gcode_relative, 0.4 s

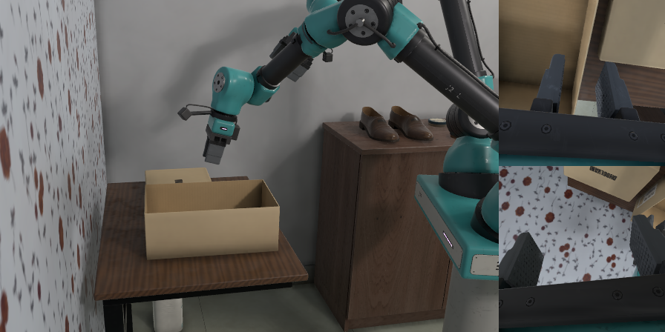R 559 -263 1129, 61 -4 -79, -50 75 -43, 94. L 733 2 929, 26 8 -96, 26 -96 -1, 36. Camera 543 1277 1331, 7 -95 -32, -100 -8 2

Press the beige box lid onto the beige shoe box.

T1 G91 G1 X11.1 Y-1.8 Z0.9 A-1.1 B-1.9 C1.5 S94.0
T2 G91 G1 X9.2 Y-1.9 Z-20.6 A0.1 B-0.5 C-0.1 S35.8
